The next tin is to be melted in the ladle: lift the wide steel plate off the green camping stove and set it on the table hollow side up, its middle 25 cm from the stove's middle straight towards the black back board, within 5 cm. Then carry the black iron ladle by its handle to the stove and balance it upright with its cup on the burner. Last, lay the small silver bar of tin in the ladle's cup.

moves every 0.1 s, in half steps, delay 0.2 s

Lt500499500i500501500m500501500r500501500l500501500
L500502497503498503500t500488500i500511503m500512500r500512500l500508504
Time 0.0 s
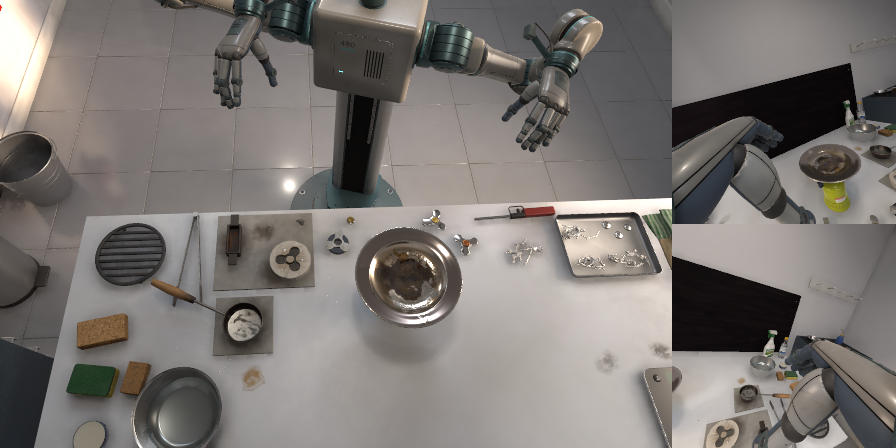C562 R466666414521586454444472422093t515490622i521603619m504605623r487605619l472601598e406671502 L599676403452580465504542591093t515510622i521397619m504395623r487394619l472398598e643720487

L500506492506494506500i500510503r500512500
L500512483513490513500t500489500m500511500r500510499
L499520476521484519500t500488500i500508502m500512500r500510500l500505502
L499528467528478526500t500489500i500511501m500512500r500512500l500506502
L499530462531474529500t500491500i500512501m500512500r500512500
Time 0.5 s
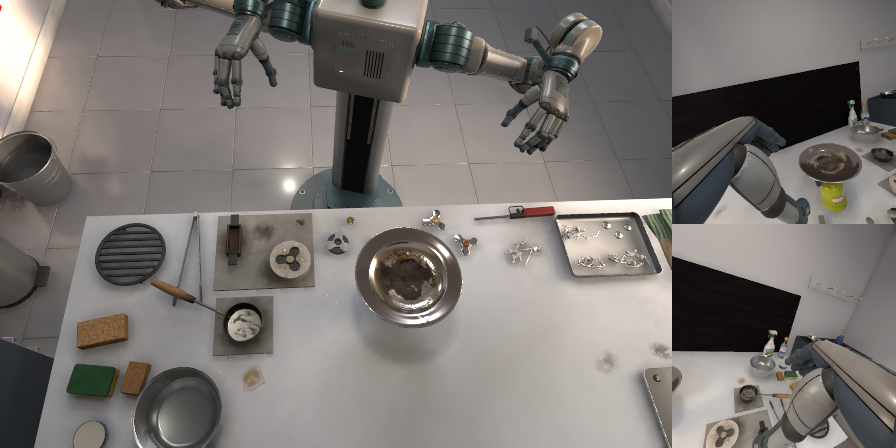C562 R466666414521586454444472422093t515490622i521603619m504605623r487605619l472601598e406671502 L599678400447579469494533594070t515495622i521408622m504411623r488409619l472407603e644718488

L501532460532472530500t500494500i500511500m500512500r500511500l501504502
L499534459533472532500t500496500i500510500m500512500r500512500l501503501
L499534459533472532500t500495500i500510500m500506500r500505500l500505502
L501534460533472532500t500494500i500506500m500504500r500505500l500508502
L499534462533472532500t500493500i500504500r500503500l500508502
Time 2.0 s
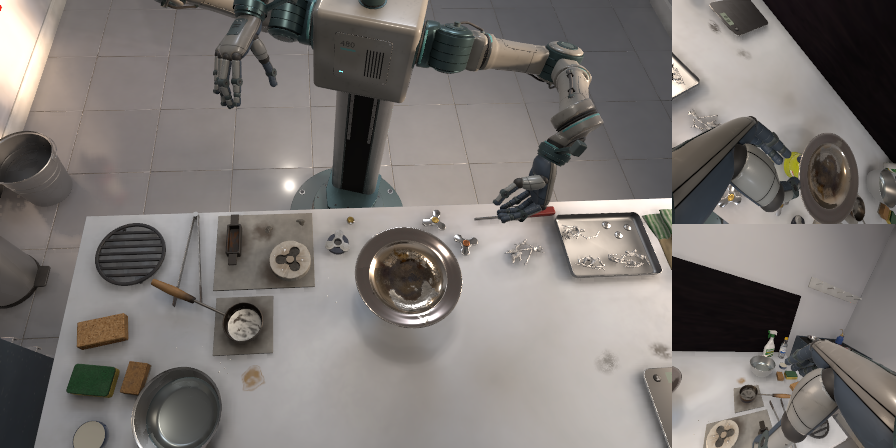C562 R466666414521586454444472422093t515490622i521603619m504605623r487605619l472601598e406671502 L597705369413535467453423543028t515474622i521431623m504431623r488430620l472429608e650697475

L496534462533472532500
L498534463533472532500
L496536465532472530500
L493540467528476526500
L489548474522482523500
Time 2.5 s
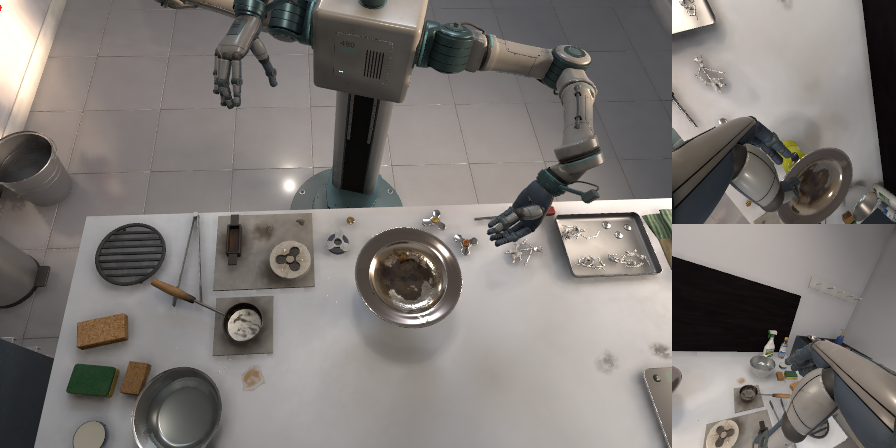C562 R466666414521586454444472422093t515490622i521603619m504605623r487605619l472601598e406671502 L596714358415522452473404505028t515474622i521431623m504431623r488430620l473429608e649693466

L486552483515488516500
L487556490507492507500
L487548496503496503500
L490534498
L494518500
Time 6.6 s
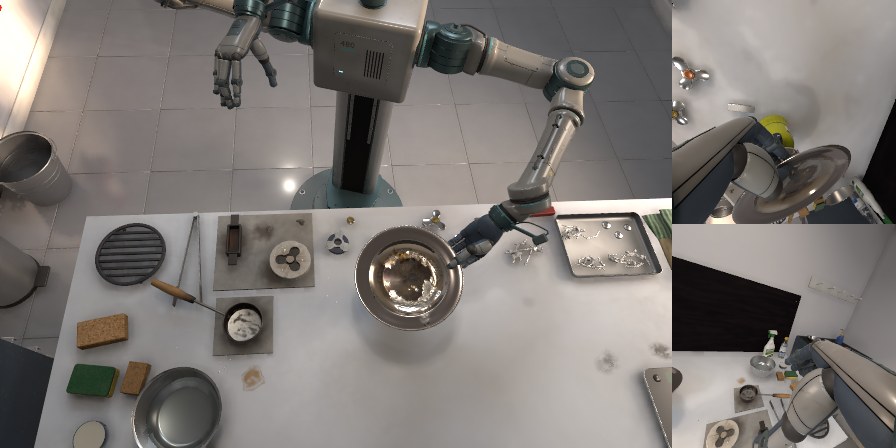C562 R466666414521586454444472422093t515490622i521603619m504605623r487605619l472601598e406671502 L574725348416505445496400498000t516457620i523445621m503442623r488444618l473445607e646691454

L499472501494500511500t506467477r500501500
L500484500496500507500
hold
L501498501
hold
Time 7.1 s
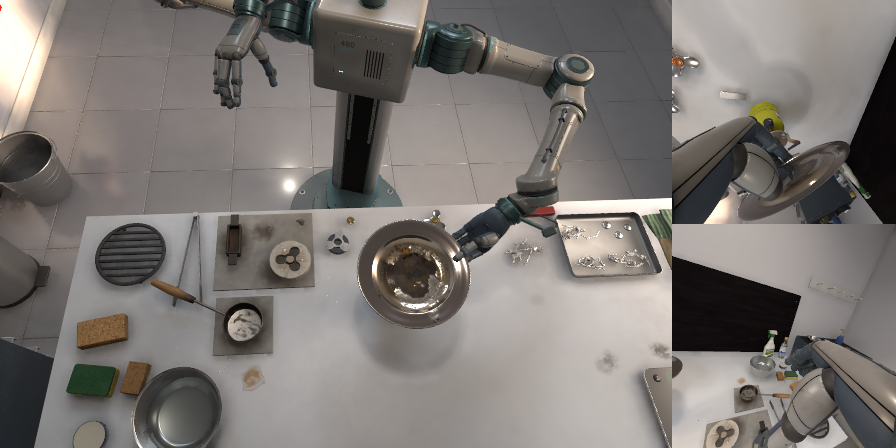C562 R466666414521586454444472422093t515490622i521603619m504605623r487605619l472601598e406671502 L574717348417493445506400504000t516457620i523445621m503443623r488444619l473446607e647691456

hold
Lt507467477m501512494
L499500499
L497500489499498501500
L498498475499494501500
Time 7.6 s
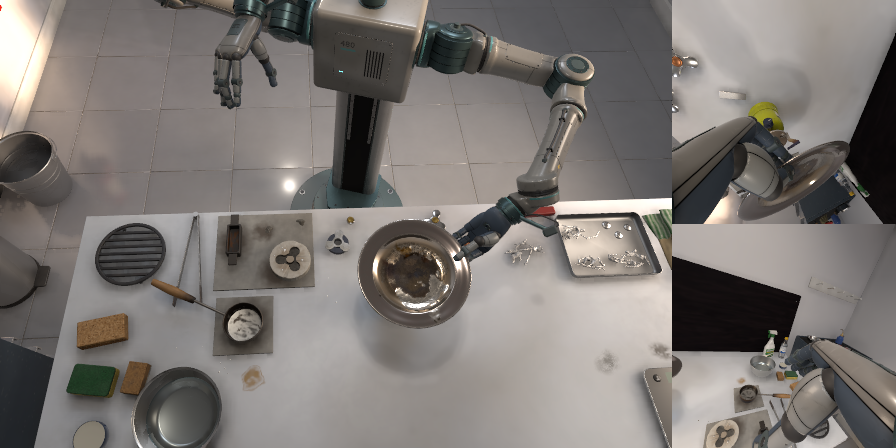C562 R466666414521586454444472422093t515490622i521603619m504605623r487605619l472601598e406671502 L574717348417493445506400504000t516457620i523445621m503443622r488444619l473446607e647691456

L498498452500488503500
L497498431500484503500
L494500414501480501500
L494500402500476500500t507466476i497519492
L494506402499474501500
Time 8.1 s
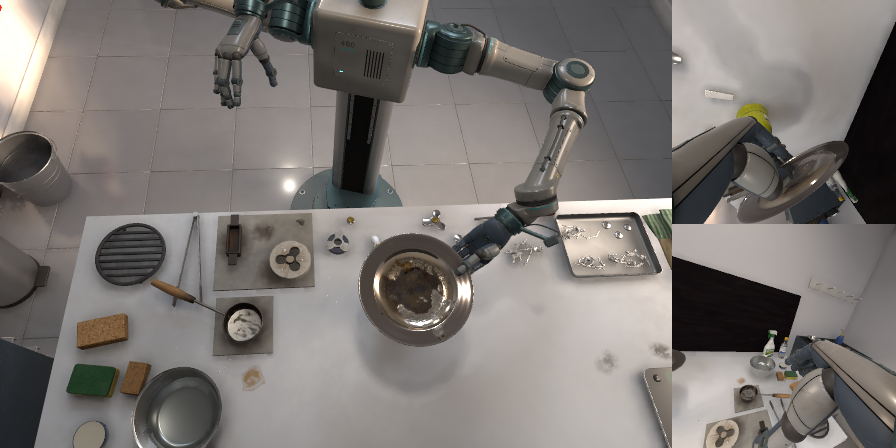C562 R466666414521586454444472422093t515490622i521603619m504605623r487605619l472601598e406671502 L574717336422493438506400504000t516457620i523445621m503443622r488444619l473446607e642688445

L496514409500476503500
L498536426501478501500i500519492r500504499
L498556441500480500500
L499578456500484500500e468522464
L502590467500486500500e471534467
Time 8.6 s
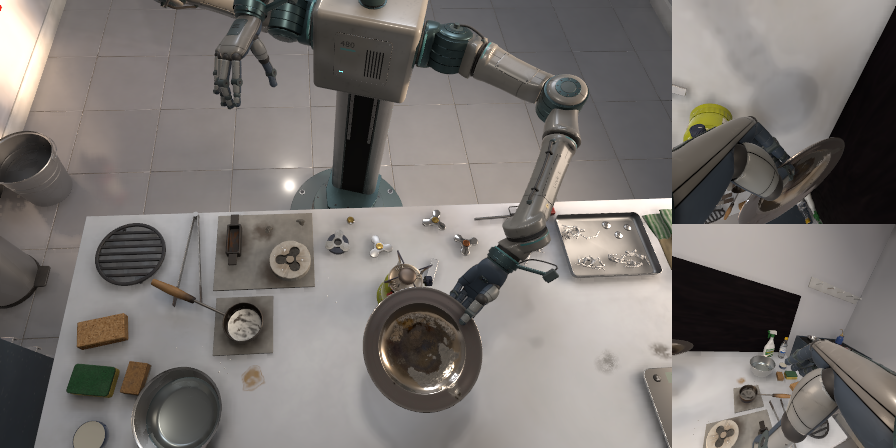C562 R466666414521586454444472422093t515490622i521603619m504605623r487605619l472601598e406671502 L573723312436494423504400505000t517456620i520443622m503443622r488446618l473446607e631685429

L502596476500488500500
L502596479500490500500
L500594486500492500500
L502588493501494501500
L501576496504498499500
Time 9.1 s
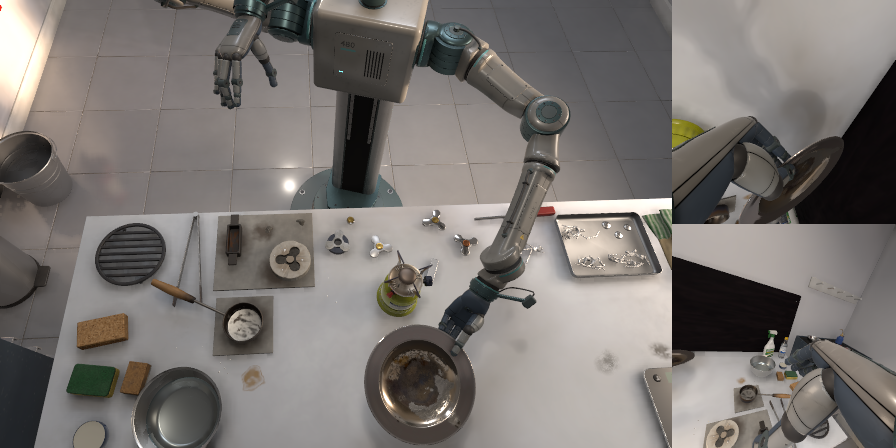C562 R466666414521586454444472422093t515490622i521603619m504605623r487605619l472601598e406671502 L574747303444495417503400504000t517456620i521443622m503444622r488447618l473446607e623695421

L501564499509500494500
L499546501516500490500t505466476i499520492m502511495
L497532503521500485500t503474484i499515494m502508496r500501500e472484480
L499516501523500483500t501490496i500505499m500503499e472480480
L499510501521500485500t500501500i500499500m499499500r500499500l500499500
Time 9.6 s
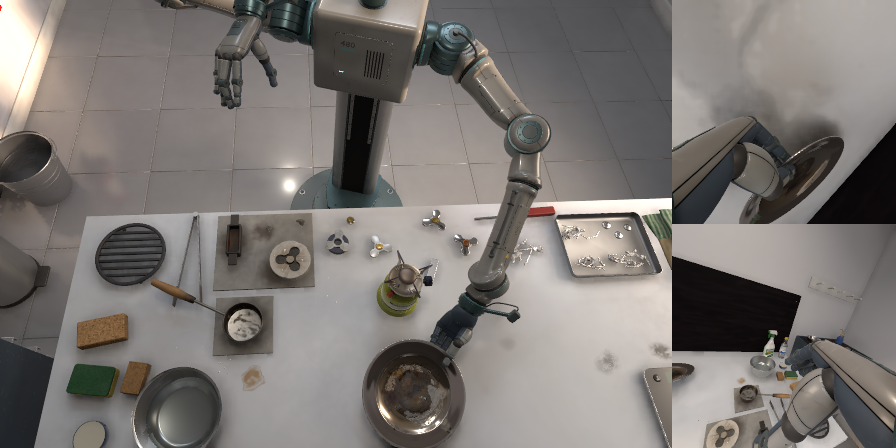C562 R466666414521586454444472422093t515490622i521603619m504605623r487605619l472601598e406671502 L574765303446506416497400495000t517456620i521443622m504444622r488447618l473446607e616699417

L500504500519498488500t501503500i500497501m499497500r500497500l500497501
L500502500517500489500t501505500i500495501m499495500r500496500l500494501
L499500499516500490500t500517501i500486501m500487500r500486500l500488501
L499500499513500493500t498516501i500491500m501490500r500484500l500486500
L500500500509500494500t498511501i500495500m501494500r500488499l499491500
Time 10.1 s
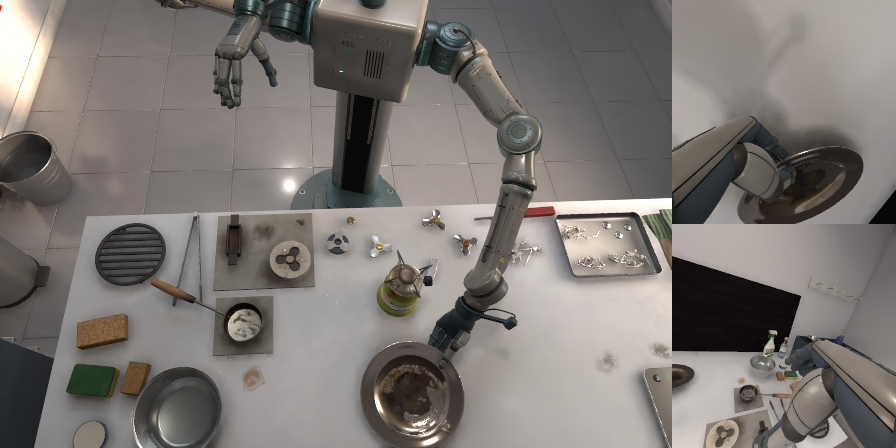C562 R466666414521586454444472422093t515490622i521603619m504605623r487605619l472601598e406671502 L574768303448528419484404477007t517461620i521438623m503439622r488440619l473441608e609695413

L500498500r500497500l500495500
L500498500501500499500i500499500r500502500l500495499
hold
Lm501500500l500499500
Ll500501500
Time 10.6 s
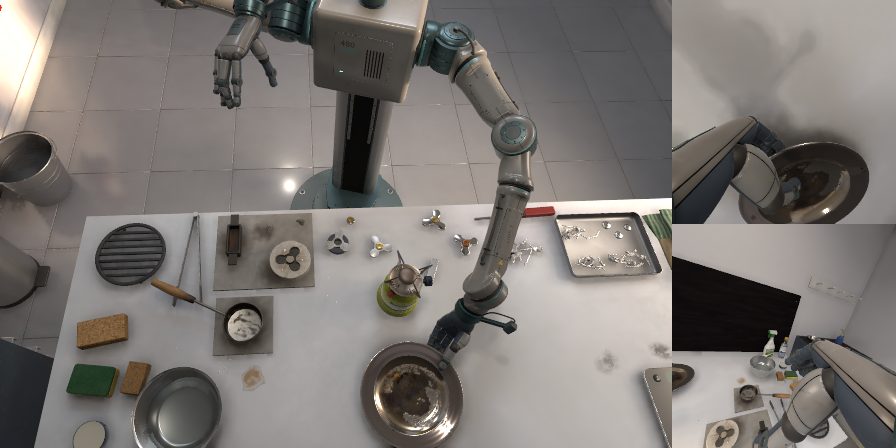C562 R466666414521586454444472422093t515490622i521603619m504605623r487605619l472601598e406671502 L574768303449534421481406471030t515475622i521430623m503429623r488428619l473427608e607694412

Ll500502500
hold
R499502499t500508500i500493502m500492500r500492500l500494503 Lr500501500
R494510491499498499500t500512500i500489503m500488500r500488500l500492504 L501502501503500500500m500501501
R487522484494496497500t500511500m500488500r500489500l500493504 L507502504506500497500
R479540473492494497500t500511500i500492502m500488500r500490499l501494503 L514502509507500496500
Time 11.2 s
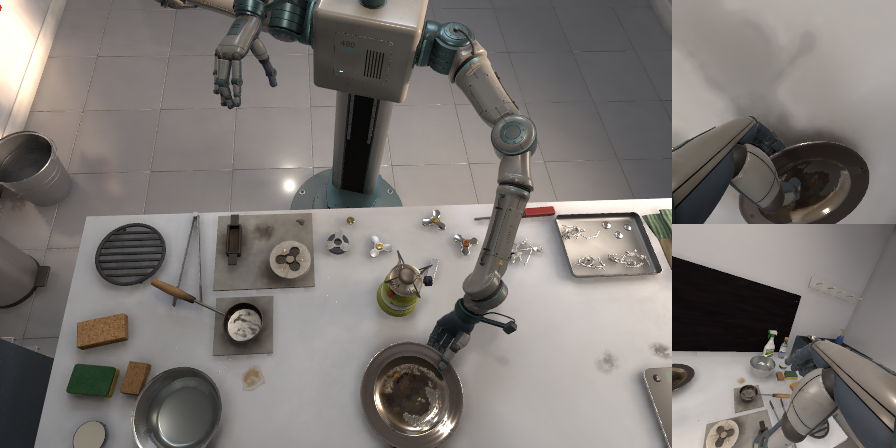C562 R466666414521586454444472422090t515495622i521599620m504600623r488600620l472598600e406672503 L574768303449534421481406471031t515475622i521430623m504429623r488429619l473428608e607695411

R471554461489492494500t500511500i500487501m500488500r500489500l501493503 L522500514509500494500m500501499r500501500
R465566453486488491500t500510500i500484501m500488500r500489500l501491503 L531494523510500493500
R461572449485488493500t500507500m500490500r500489500l500490503 L539482529510500493500
R461574449485488493500t500505500i500496500m500495500r500495500l500491502 L541460530
R461574446483488491500t500505500i500498500m500497500r500496500l500496501 L539448535501502501500t500509500i500491500m500491500r500491500l500492499e552456530
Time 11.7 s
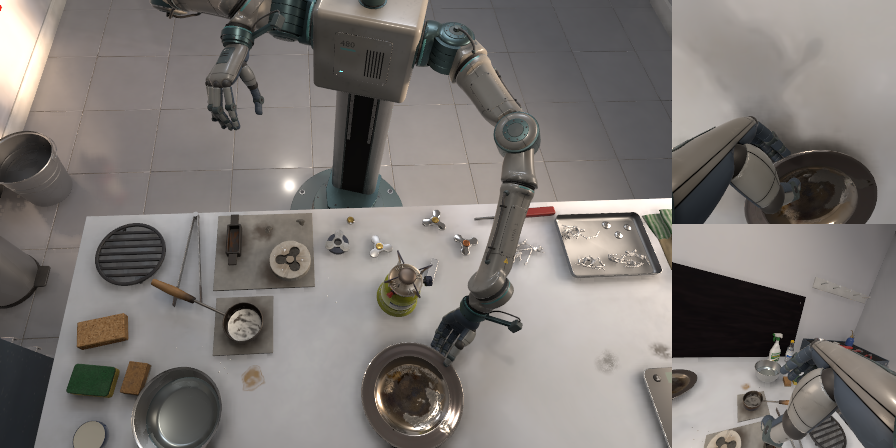C562 R459679404530581449449468420053t515512622i521579623m504581623r488582620l473586605e404686510 L580768307451543424477409464031t515475622i521430623m504430623r488429619l473428608e611690413

R460574444483488491500t500499500i500498500l500497501 L533444546493504510500t500521500i500479499m500481500r500480500l500482496e566448548
R460574444485488493500t501508498i500492499m500495499l500499500 L527450563486504520500t500527501i501471497m500471501r500470500l499478494e585462571
R463572444489492494500t500502500i500500499m500499500 L519462585477508531500t500524500i501476496m500476500r500476500l499479492e606504598
R464570440492494494500t500506499i500498500m500498500 L513474599471510539500t500516500m500484500
R467570434493496496500t499499500i500504500m500502500 L510478608467512546500t500508499m500493499
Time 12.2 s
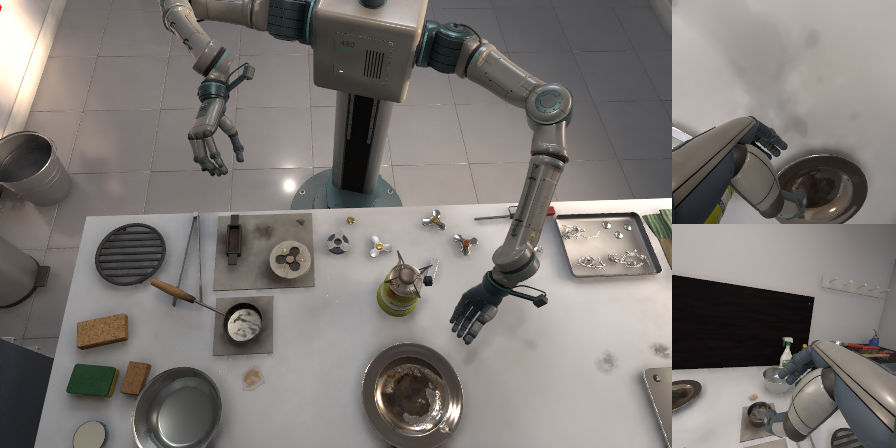C562 R450699388542571443456461419039t516519622i521572623m504574623r488577620l472578607e404692513 L588755320446533423485406471078t515499623i521405621m504406624r487404620l472407603e632682430

R468568433 L507480605464510546500r500498500
R467568432499500499500 L508482601465506542500
R464564432 L507484591471498536500
R464562432503498497500 L502492571483486531500
R463560430509496497500 L494500548494472523500
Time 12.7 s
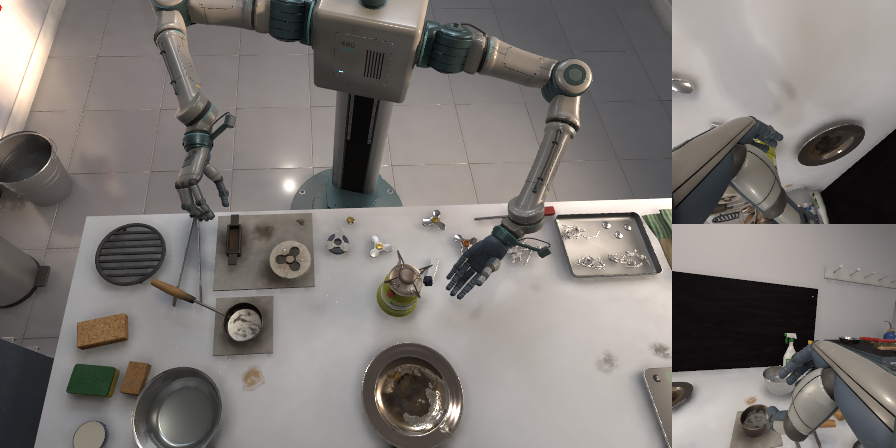C562 R442717370546567442457459419042t515519621i521576622m504576623r488577620l472579607e403687498 L589748348437486424522402500093t515510622i522396619m504395623r487395620l472398598e648697464

R460558427516494496500 L490506527505458514500
R456554429520492495500 L487510513515450510500
R450546429521490496500 L486510505520448509500
R446544430521490499500 L484512504523448509500
R451544433520492500500 L484512507527454513500
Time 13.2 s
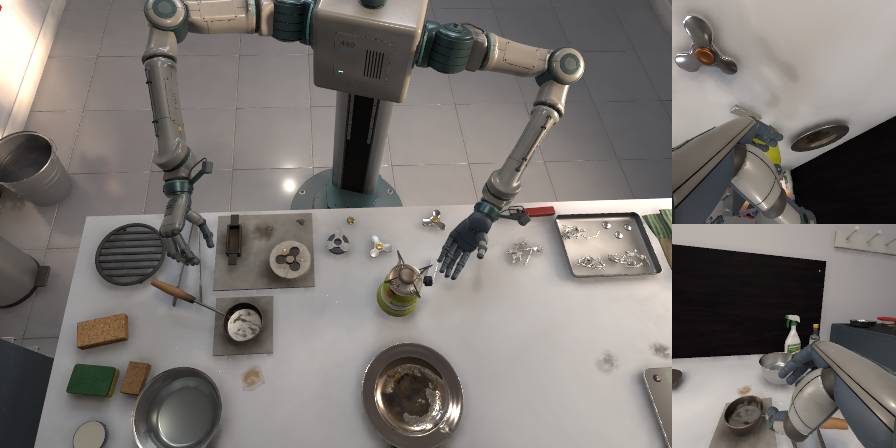C562 R432734352553572454462472412042t515519621i521576622m504576623r488577620l472579607e412673471 L587747357470478407535407510093t515510622i522396619m504395623r487395620l472398598e649697470

R463550441517492500500 L483510511531464520500
R474552456511496500500 L481508515536476529500
R483548469506498500500 L481508518539486535500
R490536481 L483506520540490539500
R496522490 L484506518543492542500
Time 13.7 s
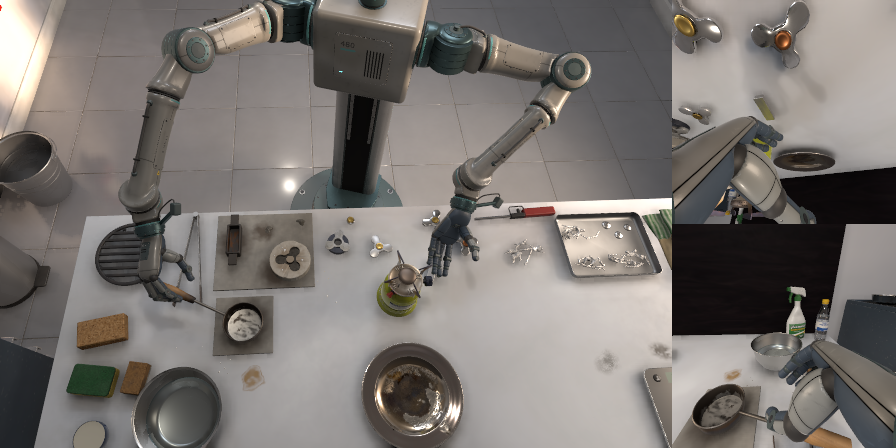C562 R422747337556577470468486406042t515519621i521576622m504576623r488577620l472579607e428680447 L584751360504504400550414498093t515510622i522396619m504395623r487395620l472398598e648695463

L484506518543494542500
R500504500 L484508518542494543500
L483510517543494544500
L484508515543494542500
L484508515543492542500
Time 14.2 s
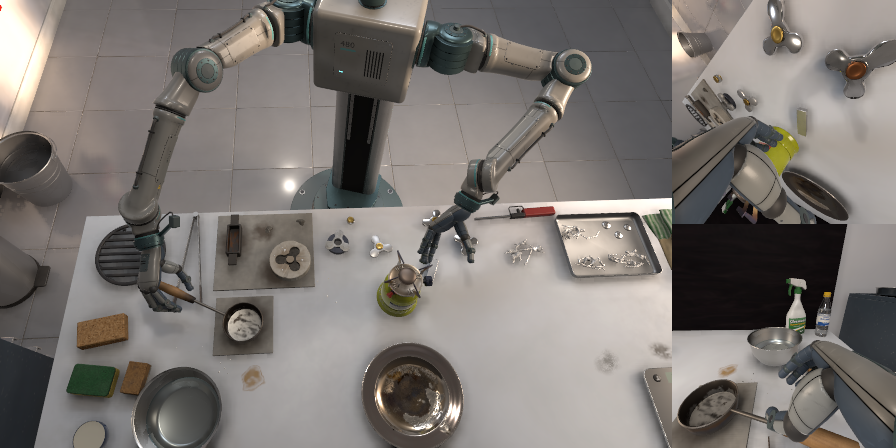C562 R422751335556577470469486406042t515519621i521576622m504576623r488577620l472579607e429684446 L579755365501543410579445475093t515510622i522396619m504395623r487395620l472398598e648694464

L484512515542492543500
L487520513538494539500
L490526507531496532500
L492534500522496523500
L494538494513498513500
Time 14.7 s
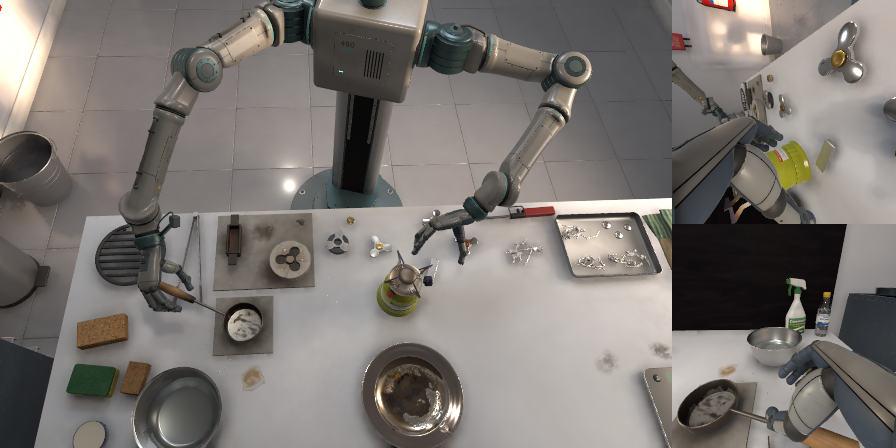C562 R422751335556577470468486406042t515519621i521576622m504576623r488577620l472579607e429684446 L575760369485570430594489468093t515510622i522396619m504395623r487395620l472398598e648694460

L496534493506500506500
L500524494
hold
L500502500
hold
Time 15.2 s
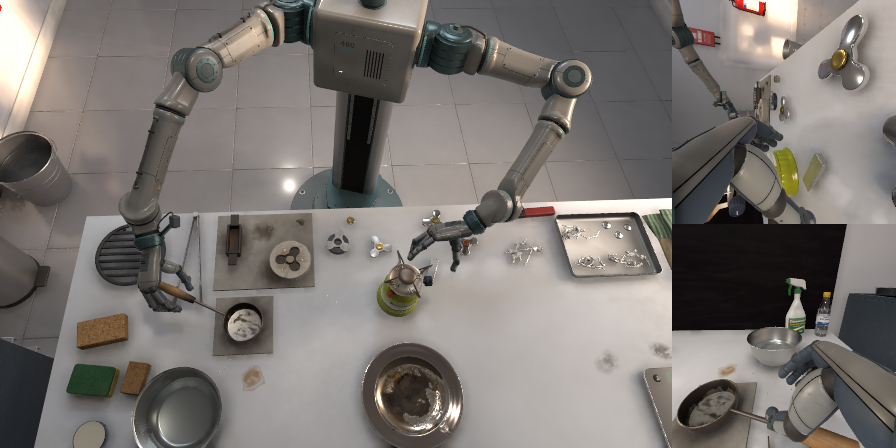C562 R422751335556577470468486406042t515519621i521576622m504576623r488577620l472579607e429684446 L574768368479574436595500468093t515510622i522396619m504395623r487395620l472398598e646694455

hold
Lr500498499
Li499500500m500509501r500499499
Li497500500m500534497r500524503l501510505
Li495500500m500552484r501552493l503534506
Li496500500m502551471r503563471l507558491
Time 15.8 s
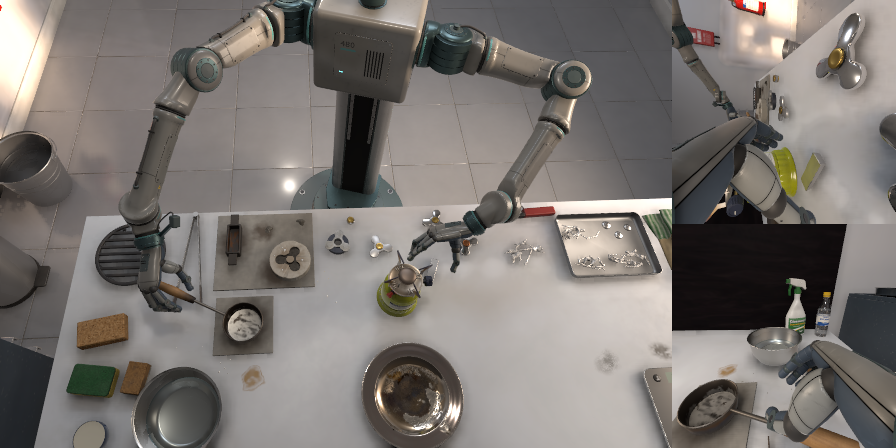C562 R422751335556577470468486406042t515519621i521576622m504576623r488577620l472579607e429684446 L574768368479574436595500468093t515510622i520396619m504409624r487400621l472401600e646694455

Li497500500m502531474r504547458l508553472
Lm502513485r502522468l504532470
Lm500506492r501506485l504511482
Lm501504492r500501495
Lt500490500i500508502m500503494r501501497l502502495
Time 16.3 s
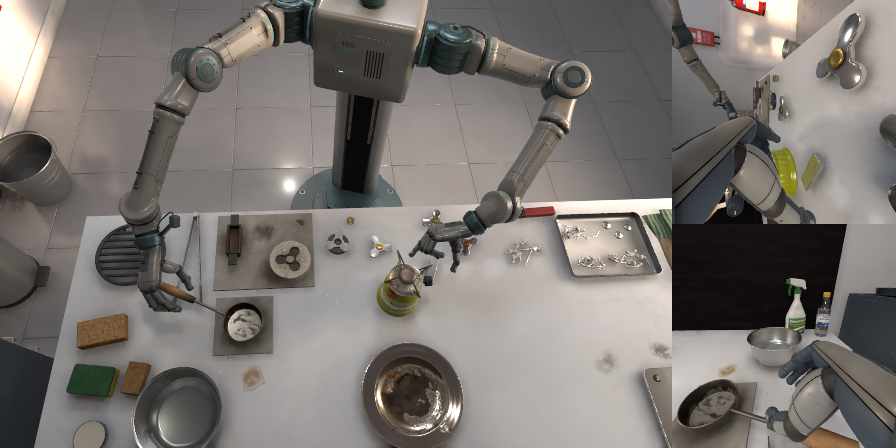C562 R422751335556577470468486406042t515519621i521576622m504576623r488577620l472579607e429684446 L574768368479574436595500468066t515510622i516396618m506461593r491468581l480466576e646694455

L500502500t500487500i500511503
L501504499t500488500
L503506497500502500500t500488500i500505501
L503506494t499489500i499506501
L504508493500502500500t499491500i499506501
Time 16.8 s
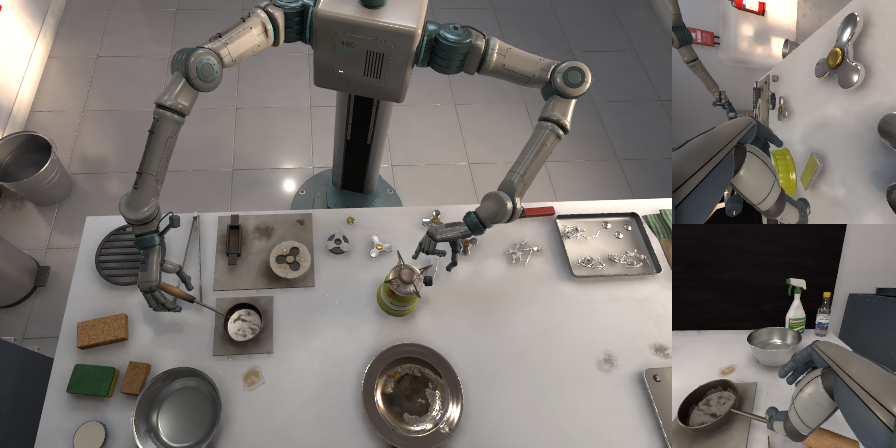C562 R422751335556577470468486406042t515519621i521576622m504576623r488577620l472579607e429684446 L574768368478574436595500468045t515495622i516407621m506464587r492469578l481468571e646694454

L506508494500504500500t500494500i500513501
L504508496t500496500i500513501
L503510494500502500500t500496500
L503514494t500496500i500506500
L501518496t500495500i500505500
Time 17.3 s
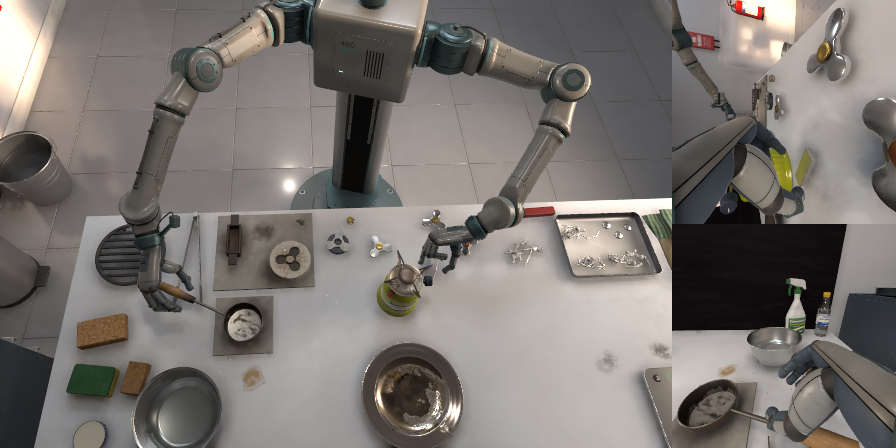C562 R422751335556577470468486406042t515519621i521576622m504576623r488577620l472579607e429684446 L575771367477574437594500465026t515484622i515423623m506464587r492469578l481468571e645693452

L500522497t500494500i500505500
L500522497500502500500t500503500i500502500
L501516499t501492498i501512498m500501497r500500498l501500498
L501510499t501499500i500501500m501500500r499500500l501500500
Lt502488498i501510499m500500498r500500498l501500498
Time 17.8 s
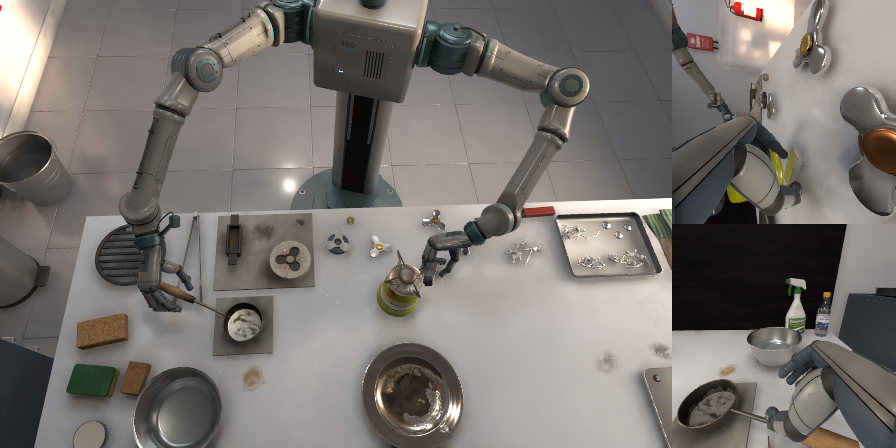C562 R422751335556577470468486406042t515519621i521576622m504576623r488577620l472579607e429684446 L576776366476574437593500464017t514480622i516431623m506464586r492469578l481468571e644694448

L500504500t503479494i502518495m500501496r500501496l502501496
Lt503478493i503521494m500502496
Lt504477491i504523492m500502496r500501496l502500496
Li504522492m500501496r500501496l502500496
Lt504477491i504523491m500501496r500501496l501501496
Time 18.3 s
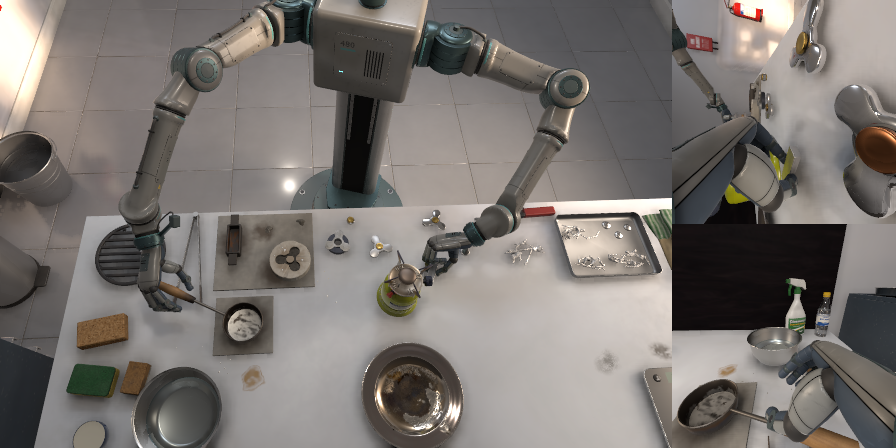C562 R422751335556577470468486406042t515519621i521576622m504576623r488577620l472579607e429684446 L575776366476574437593500464001t514469620i516440621m506466582r492470574l483469566e644694448

Lt504476490i505525490m500501496r500501496l501501496
Lm500501496r500501496l501500496
Lm501501496r500501496
L500500500t504479492i504521493m501501496r500501496l500500498
L500498500t503482493i503518494m500501496r500500496l500500498
L501494504t503485495i501516495m500500497
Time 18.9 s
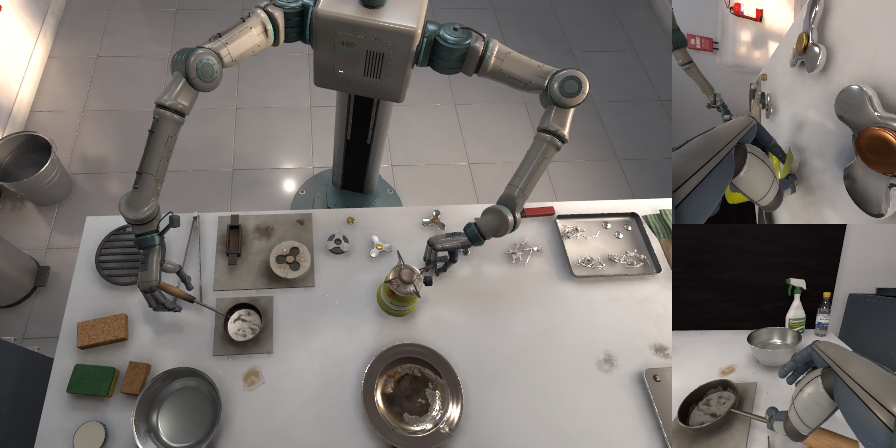C562 R422751335556577470468486406042t515519621i521576622m504576623r488577620l472579607e429684446 L575776366476574437593500464000t514468620i516440622m507468575r492472568l484470559e644694448

L503484506t504486495i498514495m500500497r500500497
L500466506t504490497i500509497
L498456510t502496499i499503499r500500498
L501454510r499499498
L501462507t500494499i501506499
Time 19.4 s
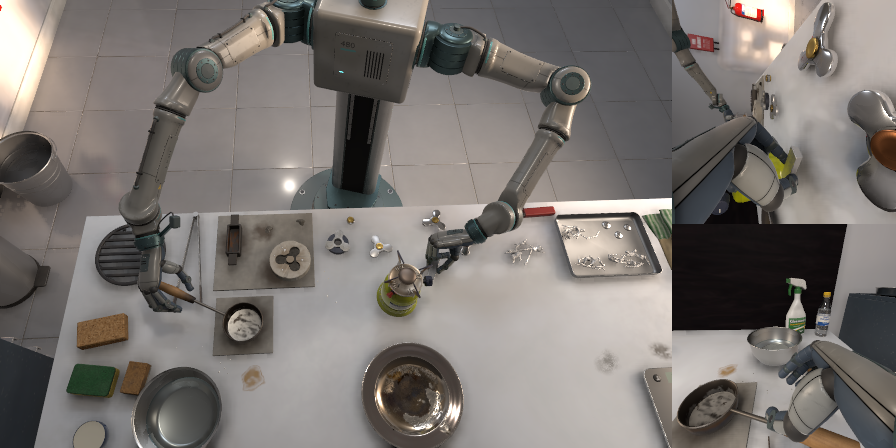C562 R422751335556577470468486406042t515519621i521576622m504576623r488577620l472579607e429684446 L576771367476574437593500465001t516469621i516439622m507468570r492472564l483470557e645693453

L501476504t500492498i501507499
Lt500491497i501509498
L500498500t501489496i502510497
Lt501488496i502510497
hold
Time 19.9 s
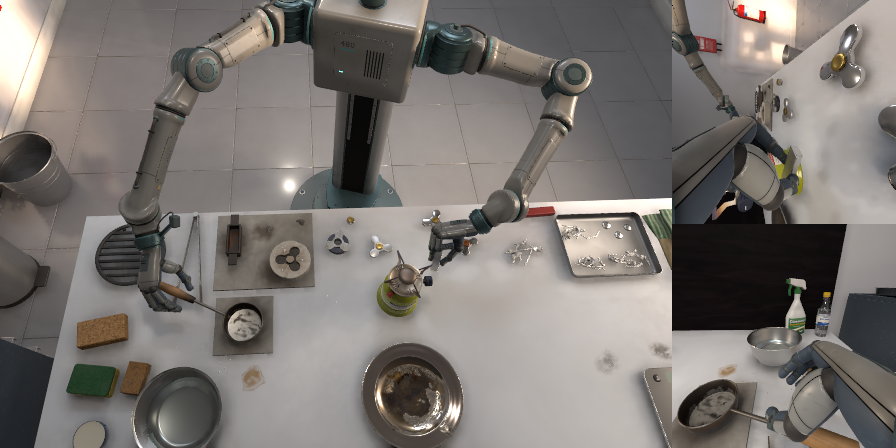C562 R422751335556577470468486406042t515519621i521576622m504576623r488577620l472579607e429684446 L576764368476574437594500465001t515470621i516440622m507468570r492471564l483470556e647694456

R500502500 Lt501485496i502514496
R501512504
R504526510500502500500
R504542513
R501550513501502501500
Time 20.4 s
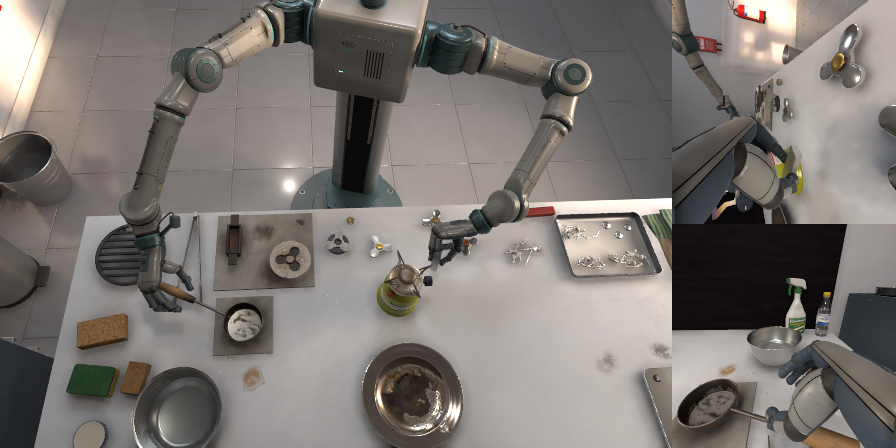C562 R422753335556577469468486406042t515519621i521576622m504576623r488577620l472579607e428685446 L576764368476574437594500465000t515468621i517439622m507468570r492471564l483470556e647694456

R497548508
R494538503
R496528501
R497516500
hold
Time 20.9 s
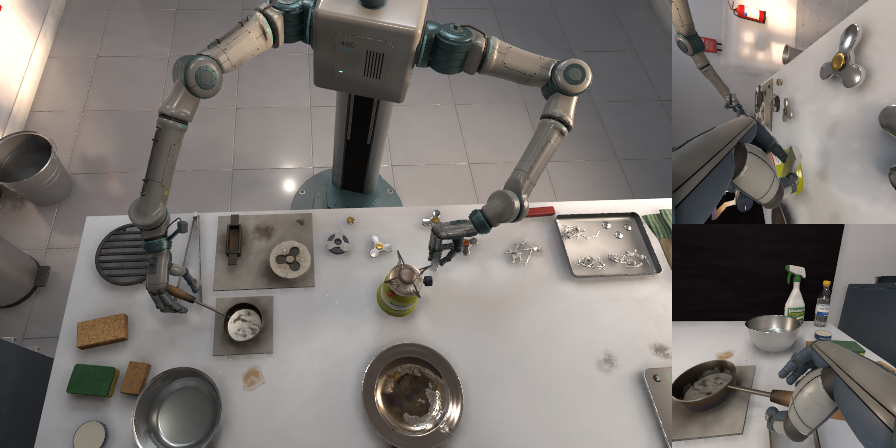C562 R421764337555578469467486407042t515519621i521576622m504576623r488577620l472579607e428692446 L576764368476574437594500465000t515468621i517439622m507468570r492471564l483470556e647694456

R500502500
Rt500502500i500499500m500498500r500497500l500498500
Rt500504500i500496500m500496500r500495500l500495501
Rm500496500r500495500l500495501
Rt500504500m500496500r500494500l500492500
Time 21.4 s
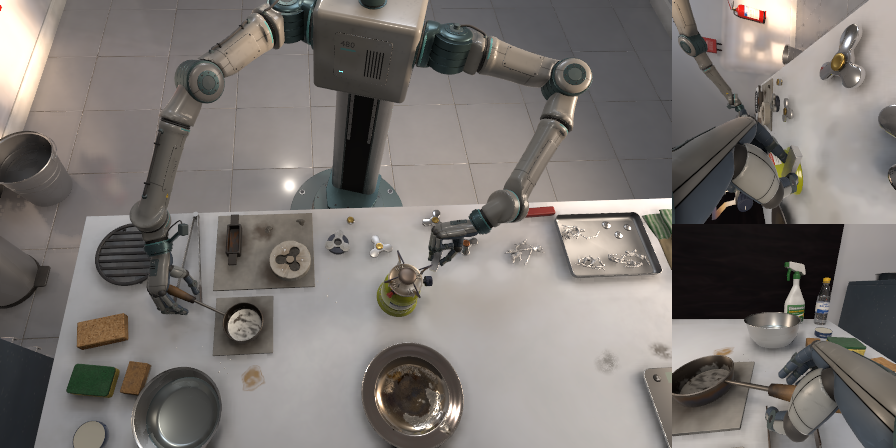C562 R421766337555578469467486407040t515520621i521576622m504575623r488575620l472577607e428693446 L576764368476574437594500465000t515468621i517439622m507468570r492471564l483470556e647694456

Ri500497500m500496500r500494500l500495500
Rt500503500m500496500r500494500l500496500
Rt500503500m500496500r500494500l500495500
Rt500503500i500498500m500496500r500494500l500495500
Rt500503500m500496500r500494500l500495500
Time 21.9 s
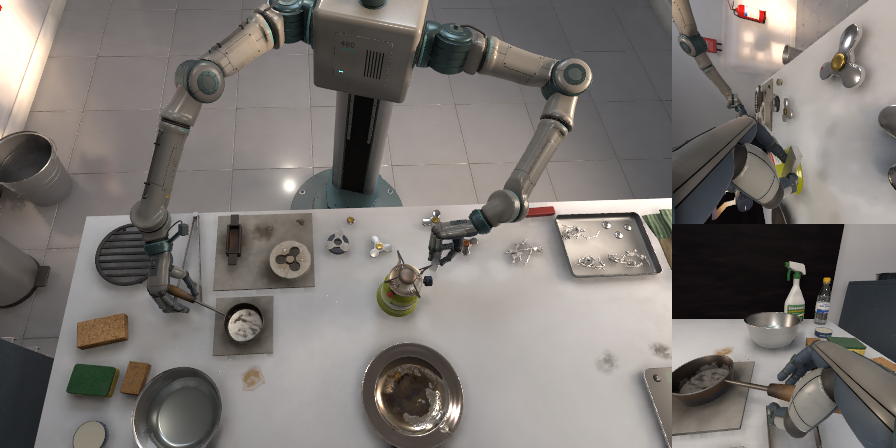C562 R421766337555578469467486407029t515525622i521570622m504568623r488566620l472568608e428693446 L576764368476574437594500465000t515468621i517439622m507468570r492471564l483470556e647694456

Rt500504500m500496500r500494500l500495500
Rt500504500i500498500m500496500r500494500l500495500
Rt500504500m500496500r500494500l500495500
Rt500504500m500496500r500495500l500495499
Rt500499500i500498500m500496500l500494499
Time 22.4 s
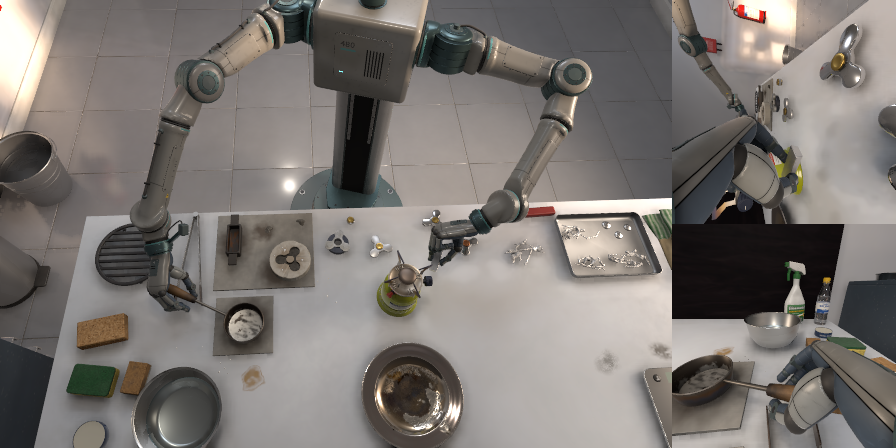C562 R421766337555578469467486407020t515530622i521568622m504562623r488556620l472560608e428693446 L576764368476574437594500465000t515468621i517439622m507468570r492471564l483470556e647694456

Rm500496500l500496499
Rm500495500l501499500
Ri500498500m500495500
Rm500495500
Ri500498500l500499500
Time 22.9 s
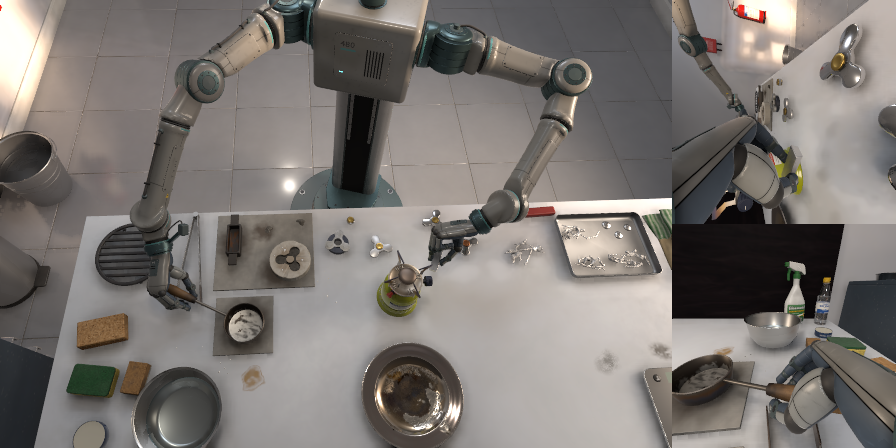C562 R421766337555578469467486407016t515529622i521565622m504555623r488552620l472554607e428693446 L576764368476574437594500465000t515468621i517439622m507468570r492471564l483470556e647694456

Ri500498500
Ri500498500
Ri500498500
Ri500498500
Ri500497499
